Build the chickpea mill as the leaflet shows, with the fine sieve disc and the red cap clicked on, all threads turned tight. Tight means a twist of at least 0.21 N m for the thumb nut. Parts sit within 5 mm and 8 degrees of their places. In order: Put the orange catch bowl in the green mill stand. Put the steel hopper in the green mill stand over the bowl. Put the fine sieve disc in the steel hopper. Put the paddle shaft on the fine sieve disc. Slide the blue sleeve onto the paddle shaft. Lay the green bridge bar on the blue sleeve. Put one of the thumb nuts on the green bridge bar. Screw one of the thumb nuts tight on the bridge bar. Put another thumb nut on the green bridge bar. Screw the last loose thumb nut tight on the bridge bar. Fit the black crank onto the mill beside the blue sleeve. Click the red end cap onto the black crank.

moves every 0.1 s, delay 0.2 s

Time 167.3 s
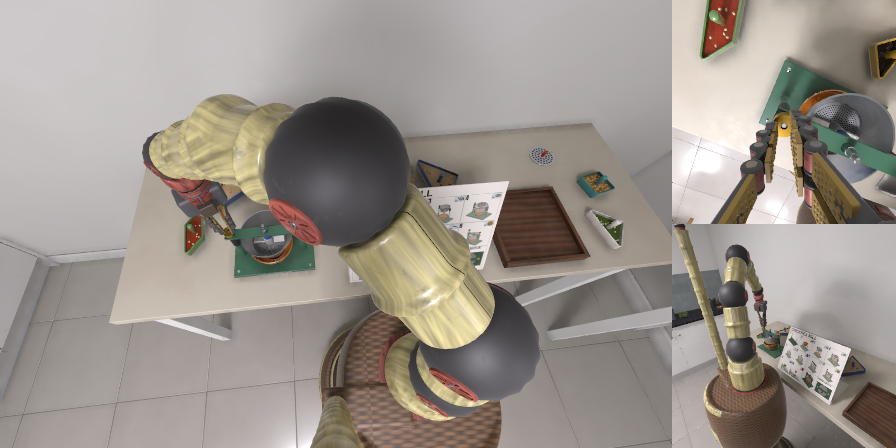C562 R426666338500600501585500553014e500543285

R502509499
R502509498
R502511498
R502514498500502500500
R502515498500511499500
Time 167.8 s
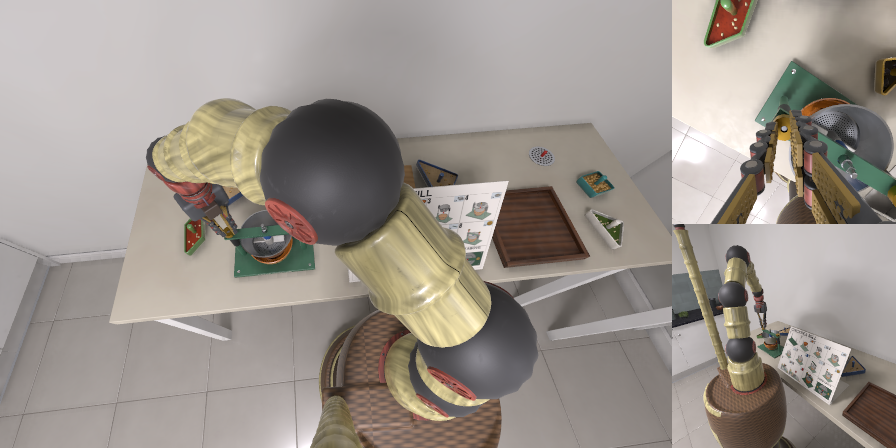C562 R425668339499600501575500566014e498544286

R502515498500523499500
R503515498499538500500
R503515498499549500500
R502515498500554500500
R502515497500556500500
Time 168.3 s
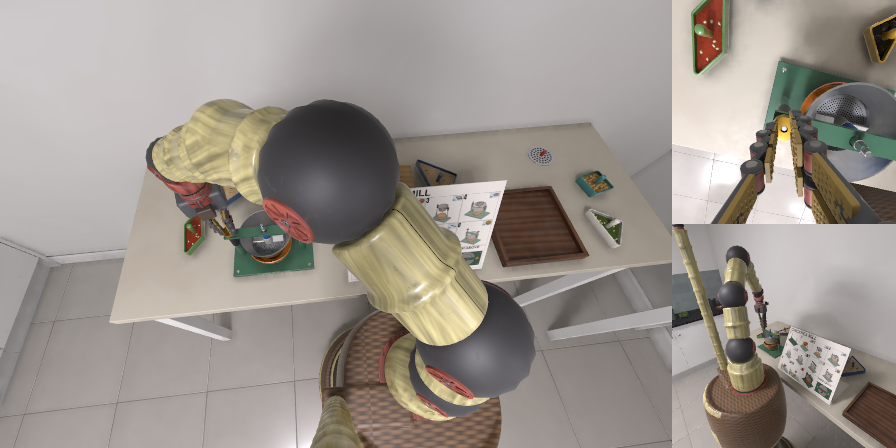C562 R424668339499600501596501530014e496545288

R502515497500556500500
R502515497499555500500
R502515498500555501500
R502515498500555501500
R501515498500555500500
